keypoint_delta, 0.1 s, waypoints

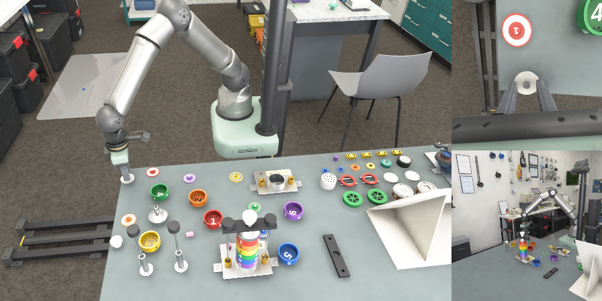R -333 762 744, 0 100 0, 27 0 -96, 30. Camera 789, 0 66 75, 100 0 0

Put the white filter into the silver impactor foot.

R500507500499500499499500499
